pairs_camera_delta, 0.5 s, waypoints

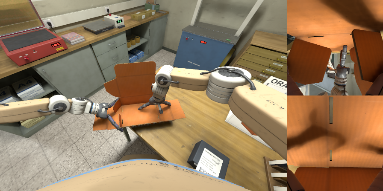R 74 84 668, -3 50 87, -99 11 -10, 126, tips 0 -102 126, 0 103 128. L -119 108 594, 83 25 50, -13 -79 60, 126, tips 0 102 126, 0 -101 129. Base. Head 0 52. Camera 1432, 0 -62 -79

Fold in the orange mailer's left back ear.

R: position x=+1 y=+8 z=+8 rotation rx=-0.1 ry=+0.0 rz=-0.3 thumb thumb_x=+0 thumb_y=+7 thumb_z=+5 index index_x=+0 index_y=-10 index_z=+8 | L: position x=-2 y=-8 z=-1 rotation rx=-1.1 ry=+0.4 rz=-0.9 thumb thumb_x=+0 thumb_y=-5 thumb_z=+4 index index_x=+0 index_y=+8 index_z=+5 | base forward=+0 left=+0 turn_left=+0.0
